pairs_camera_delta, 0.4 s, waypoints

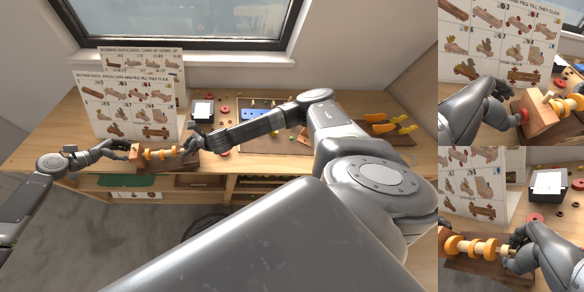R -148 20 632, -70 57 44, -5 -65 76, 23, tips 15 26 124, 21 65 125, 4 64 125, -12 60 122, -28 62 109. L -378 25 622, 73 27 63, 16 82 -54, 40, tips 15 -20 124, 21 -75 125, 4 -75 125, -12 -75 122, -27 -77 110. Base. Head -27 55. Camera 602, 1 -55 -83

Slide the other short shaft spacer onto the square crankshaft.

R: position x=-14 y=-1 z=-5 rotation rx=+0.4 ry=+1.1 rz=-0.7 grip=-16 thumb thumb_x=+2 thumb_y=+9 thumb_z=-2 index index_x=+0 index_y=-7 index_z=-2 middle middle_x=+0 middle_y=-1 middle_z=+0 ring ring_x=+0 ring_y=+0 ring_z=+0 | L: position x=+0 y=+0 z=+0 rotation rx=+0.1 ry=-0.4 rz=+0.6 grip=+1 thumb thumb_x=+2 thumb_y=+0 thumb_z=+0 index index_x=+1 index_y=+0 index_z=+0 middle middle_x=+0 middle_y=+0 middle_z=+0 ring ring_x=+0 ring_y=-1 ring_z=+0 little little_x=+0 little_y=+0 little_z=+0 | base forward=+0 left=+0 turn_left=+0.0 | head pan=-0.1 tilt=+0.0
